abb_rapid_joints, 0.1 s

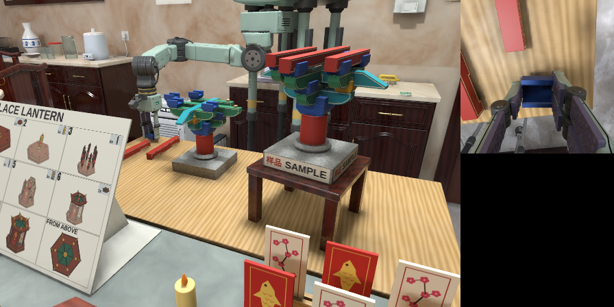R joints 65 95 -93 108 -87 86 29, 700 -89 32, 0 0 -100, 25 -97 0, 33. Torso joints 614. Base. Camera 1240 943 421, -62 -68 -39, -74 68 -2
MoveAbsJ [64.6,94.5,-92.6,107.9,-86.6,86.0,28.7], vmax, fine, tool0;
g_MoveTo 32.9;
Set_torso [614.4];
Set_base [0.0,0.0,0.0];

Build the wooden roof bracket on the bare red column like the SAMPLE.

MoveAbsJ [64.2,97.1,-88.9,109.0,-83.1,88.6,30.2], vmax, fine, tool0;
g_MoveTo 24.0;
Set_base [0.2,0.0,0.0];
